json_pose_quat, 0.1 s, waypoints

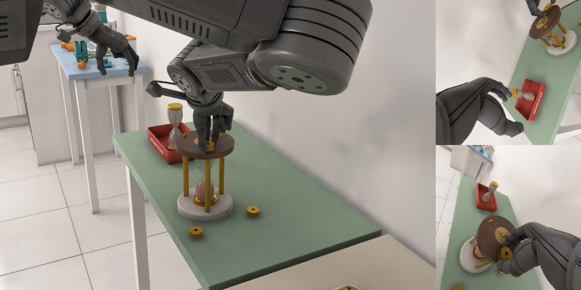R 409 -131 173, 0 -1 -100, 88 47 -1, 25, tips 13 20 104, 21 57 106, 5 57 105, -8 34 48, -18 34 43. L 437 208 244, 20 24 -95, -77 64 0, 50, tips 13 -7 105, 20 -71 106, 5 -70 105, -8 -34 56, -18 -32 50. Base. Camera -128 -685 533, 65 63 -42, 70 -71 1
{"right": {"position": [0.409, -0.131, 0.173], "rotation": [0.001, 0.516, 0.857, -0.007], "gripper": 0.025, "thumb": [0.013, 0.020, 0.104], "index": [0.021, 0.057, 0.106], "middle": [0.005, 0.057, 0.105], "ring": [-0.008, 0.034, 0.048], "little": [-0.018, 0.034, 0.043]}, "left": {"position": [0.437, 0.208, 0.244], "rotation": [0.145, -0.418, 0.895, 0.066], "gripper": 0.050, "thumb": [0.013, -0.007, 0.105], "index": [0.020, -0.071, 0.106], "middle": [0.005, -0.070, 0.105], "ring": [-0.008, -0.034, 0.056], "little": [-0.018, -0.032, 0.050]}, "base": [0.000, 0.000, 0.000]}

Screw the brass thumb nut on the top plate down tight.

{"right": {"position": [0.411, -0.133, 0.173], "rotation": [0.000, 0.149, 0.989, -0.001], "gripper": 0.036, "thumb": [0.013, 0.015, 0.104], "index": [0.021, 0.064, 0.106], "middle": [0.005, 0.063, 0.105], "ring": [-0.008, 0.033, 0.051], "little": [-0.018, 0.033, 0.047]}, "left": {"position": [0.438, 0.208, 0.244], "rotation": [0.143, -0.416, 0.896, 0.066], "gripper": 0.051, "thumb": [0.013, -0.008, 0.105], "index": [0.020, -0.070, 0.105]}, "base": [0.001, 0.000, 0.000]}
